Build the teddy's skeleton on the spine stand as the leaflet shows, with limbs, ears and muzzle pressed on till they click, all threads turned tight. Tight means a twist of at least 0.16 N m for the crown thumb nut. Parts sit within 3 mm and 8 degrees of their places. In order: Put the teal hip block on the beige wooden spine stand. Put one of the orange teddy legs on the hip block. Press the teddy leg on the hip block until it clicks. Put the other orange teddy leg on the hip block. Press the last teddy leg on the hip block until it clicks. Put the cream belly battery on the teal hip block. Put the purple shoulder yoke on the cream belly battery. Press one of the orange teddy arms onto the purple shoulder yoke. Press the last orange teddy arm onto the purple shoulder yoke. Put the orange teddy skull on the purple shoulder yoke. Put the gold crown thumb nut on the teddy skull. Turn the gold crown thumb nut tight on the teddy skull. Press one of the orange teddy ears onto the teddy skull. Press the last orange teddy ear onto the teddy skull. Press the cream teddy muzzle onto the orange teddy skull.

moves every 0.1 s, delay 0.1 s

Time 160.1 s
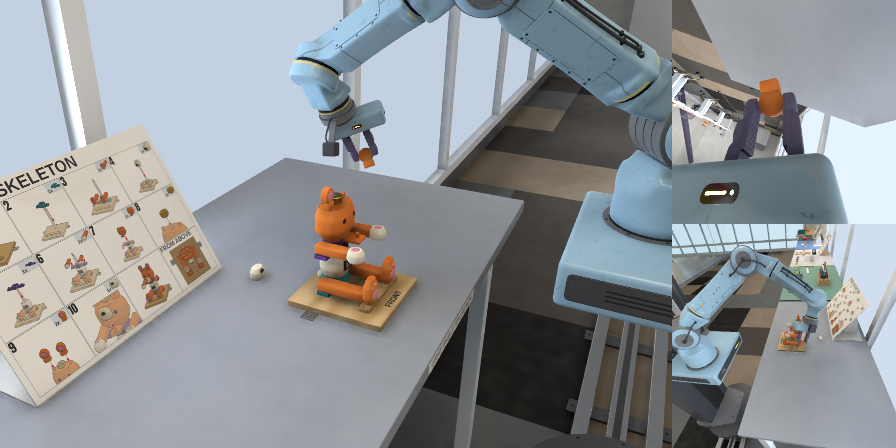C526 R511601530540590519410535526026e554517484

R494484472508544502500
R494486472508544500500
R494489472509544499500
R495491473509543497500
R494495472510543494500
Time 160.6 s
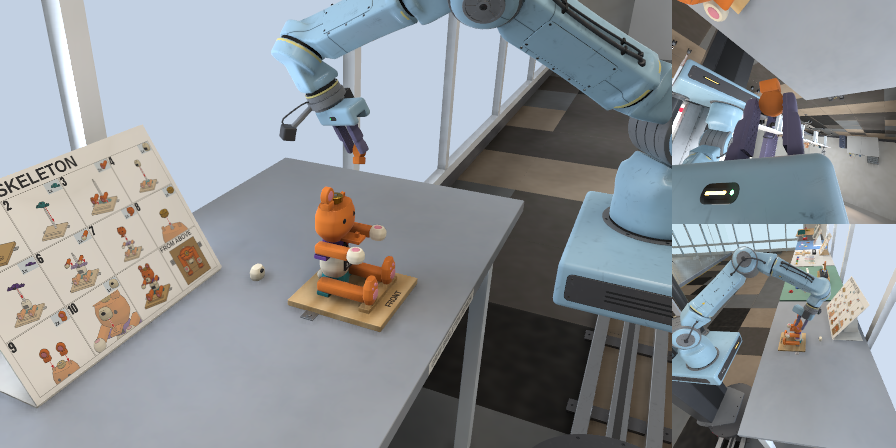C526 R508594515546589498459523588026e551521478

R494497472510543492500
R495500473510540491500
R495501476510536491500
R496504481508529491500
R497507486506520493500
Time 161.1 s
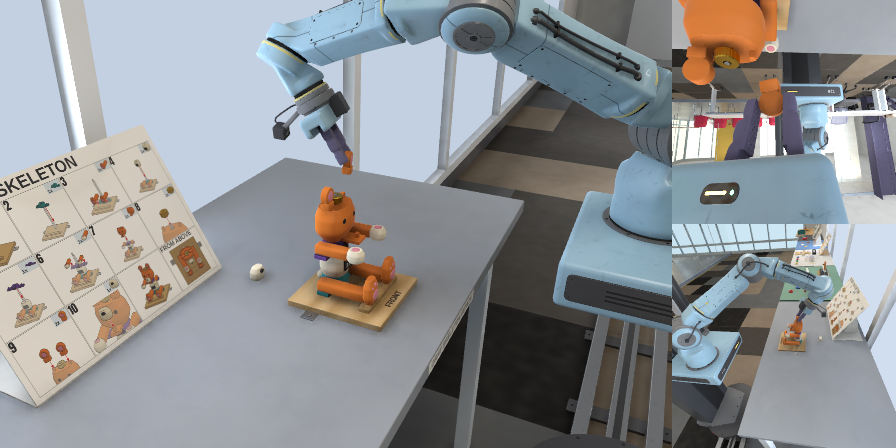C526 R505593501550584478534505594026e548529473

R499510493503511496500
R500512497
R500509500500501500500
hold
hold
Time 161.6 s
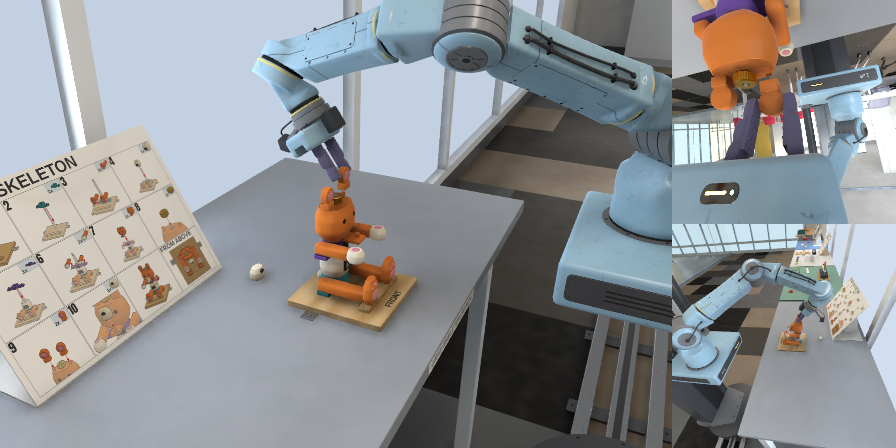C526 R504597498551582473547499588026e546533472

R500502500
R499505501501500500500
R499506501
R500506500
R500505499
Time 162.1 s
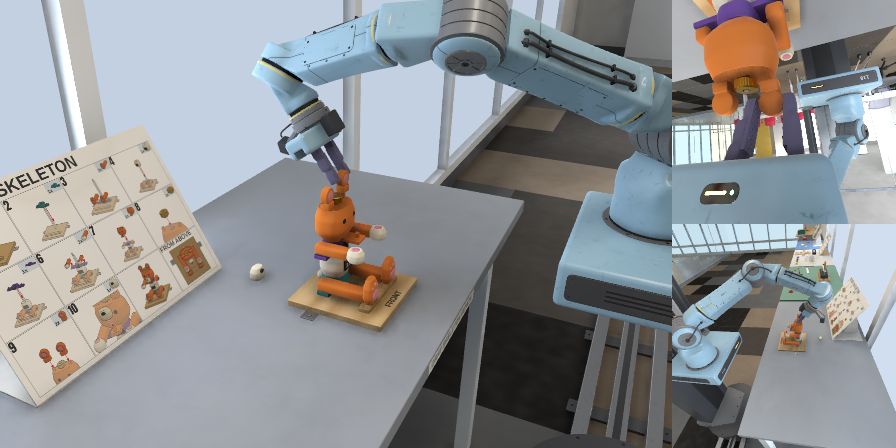C526 R504599498551582474547498588026e545535471

R500504500
R500502500
hold
hold
R500504500500499500500
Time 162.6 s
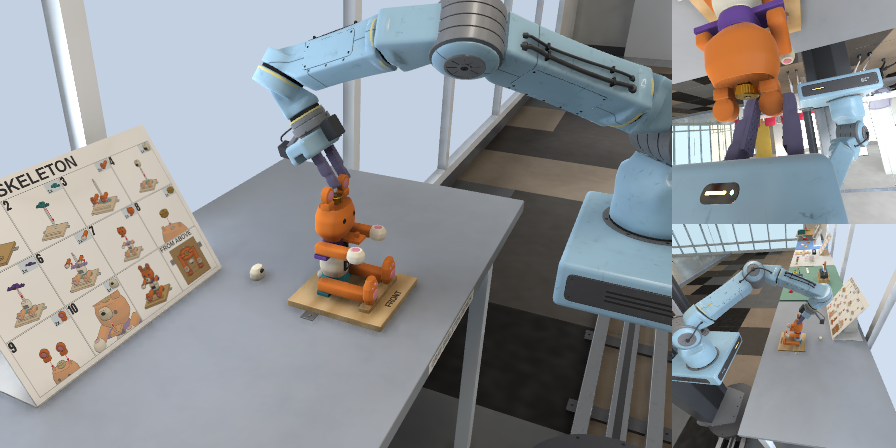C526 R504601498551582474547498588026e545535471

R501507500499498500500
R501509499
R502512499
hold
hold
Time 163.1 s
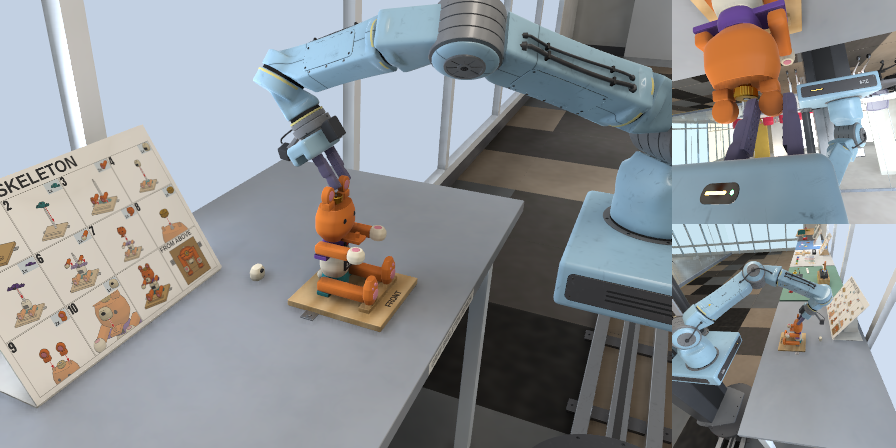C526 R504601498551582473546500589026e545536472

R501508499
R501504499
R500501499
R500498499
R500498500
hold
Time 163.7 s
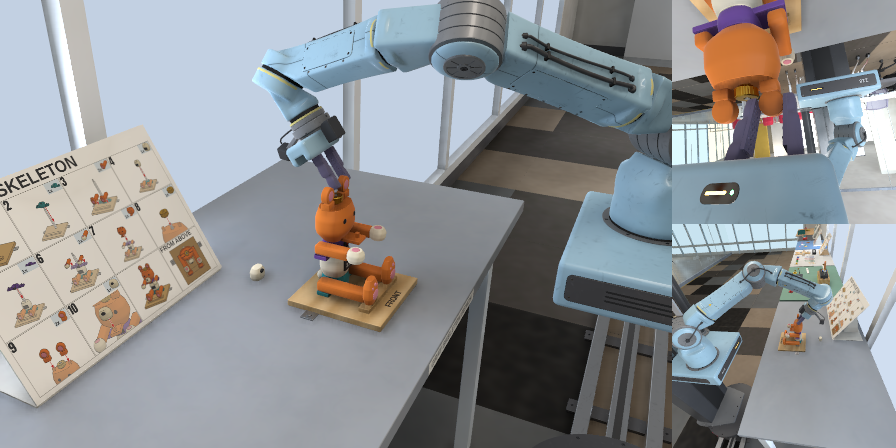C526 R504601498551582474546499589026e545535471

hold
hold
R500500500500500500510
R500500500500500500508
hold
hold
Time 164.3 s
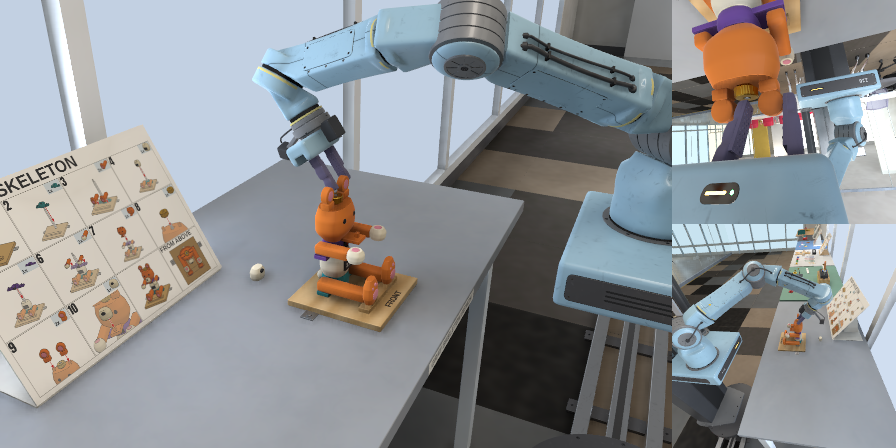C526 R504601498551582475546499589035e545535471

hold
hold
R498497502
R495492504
R491485506
R488481507499500500500
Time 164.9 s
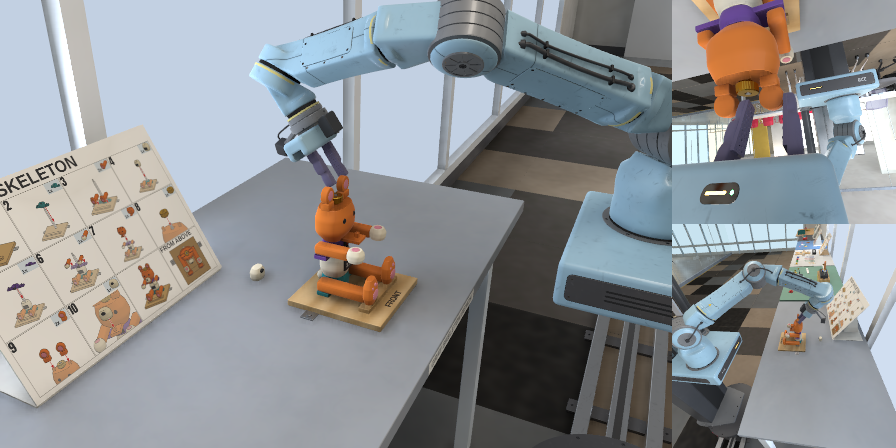C526 R502597500551582475546499589035e545535474

R486484506497496504500
R486491505494492508503
R482500504488485515500
R478510504484479522500
R474521505483474527500
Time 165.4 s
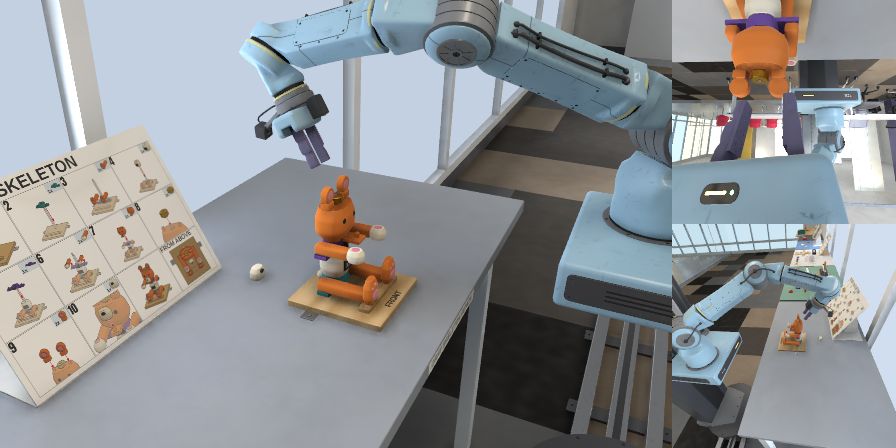C526 R493595503539587470523522595038e545533482

R472529504483471530500
R471537505485470531500
R471540505488470531500
R471542504491471532500
R472543504493471532500
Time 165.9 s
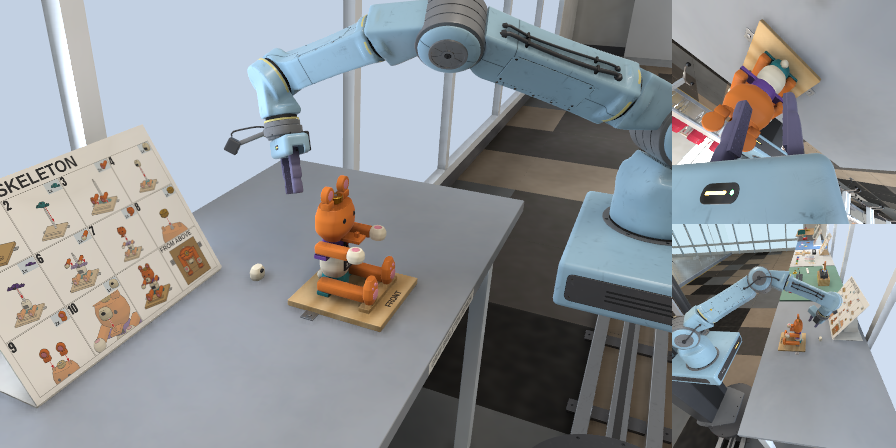C526 R477614505506591460454538580038e542538490

R473543505495472532500
R474541505497474532500
R478536503499479527500e495520517
R483531500501483521500e495520513
R489522498501491512500e496516506
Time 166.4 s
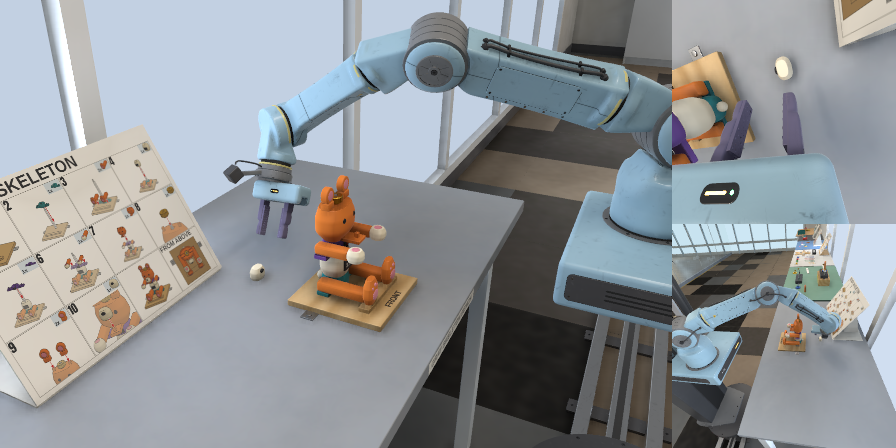C526 R465634507479586453413505548038e539549500

R494515496500496505500
R498509496
R499503499500500501500
hold
hold
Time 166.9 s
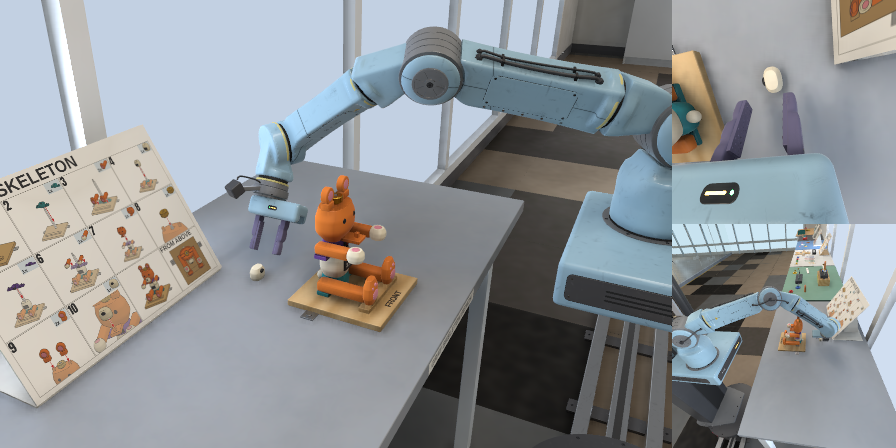C526 R463638506476585452411500545038e538552501

R499505497
R497511494
R495519490500501499500
R495522488
R497518489
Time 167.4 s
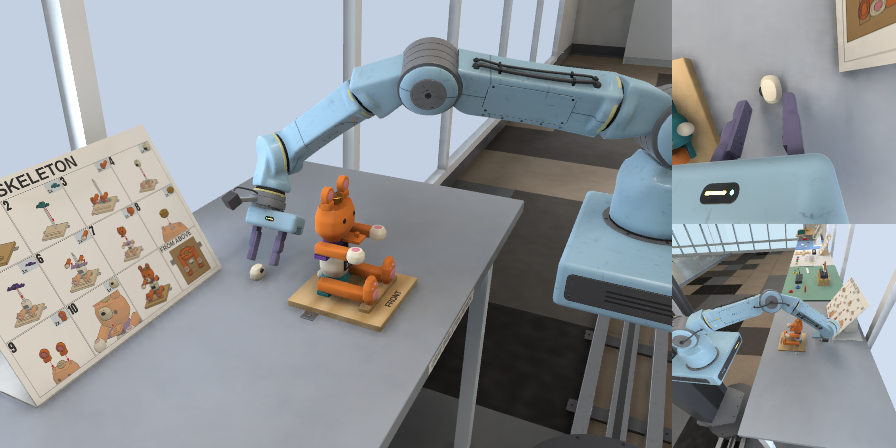C526 R461645502477585453411501546038e537558499

R500510493
R501504496
hold
hold
R501500501500500500474
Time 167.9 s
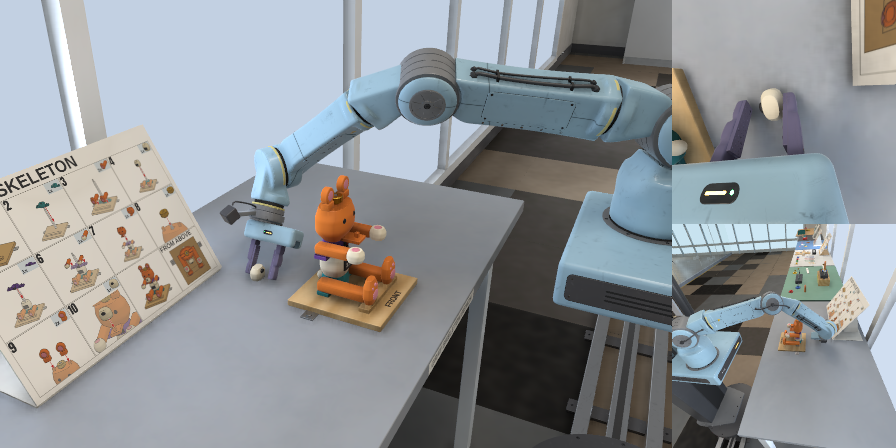C526 R461648500476585453411501546038e537560498

hold
hold
hold
hold
hold
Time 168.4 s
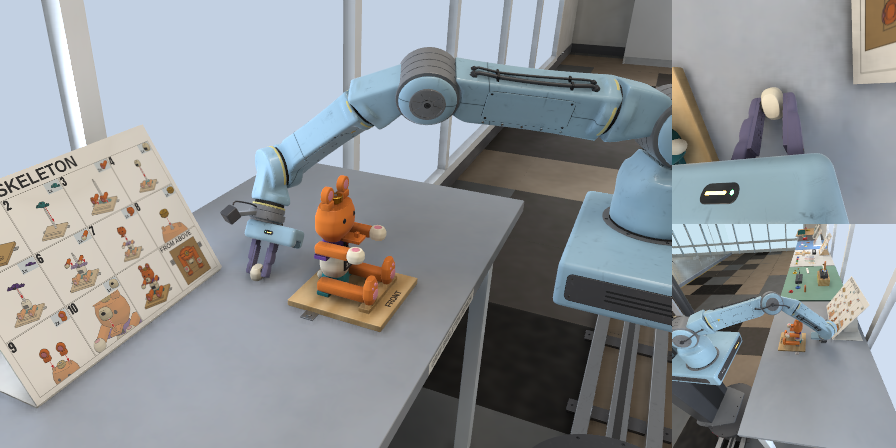C526 R461648500476585453411501546021e537560498

hold
hold
R500494500
R500487500
R503483503501498500500
R509482508501495500500
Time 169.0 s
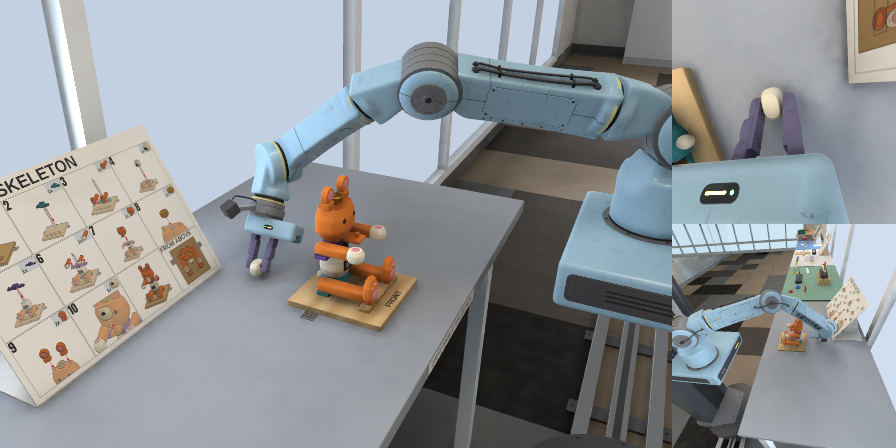C526 R462643500477585453411500545021e537556498

R521485517501489500500
R532489526501483499500
R541495533500477499500
R545500536499475499500
R541505534499478500500
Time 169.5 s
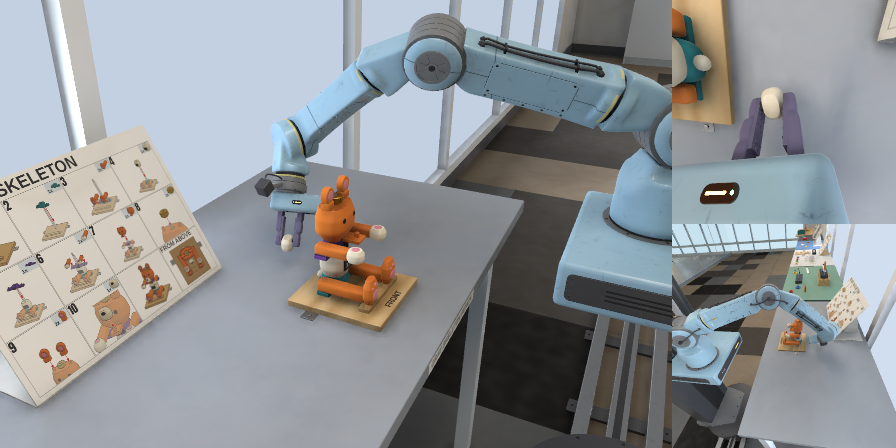C526 R480639514493585448401500513021e541546509

R534510527499482500500
R521515517499488499500
R509517508499495499500
R503516502500498500500
R501512500
